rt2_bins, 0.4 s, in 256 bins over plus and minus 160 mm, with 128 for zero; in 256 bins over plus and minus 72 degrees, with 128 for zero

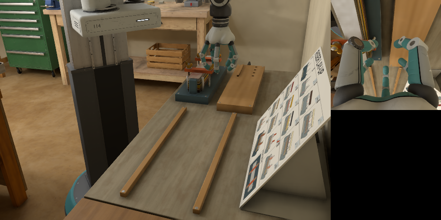R 399 341 97, 0 0 -100, 99 -15 0, 70, tips 0 -43 147, 41 -13 147, 25 35 146, -25 34 147, -41 -13 147. Camera 1382 -328 491, -82 37 -44, 43 90 -5

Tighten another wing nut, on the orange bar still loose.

0 123 126 142 128 128 181 153 128 127 128 124 129 128 125 125 128 131 125 128 132 130 128
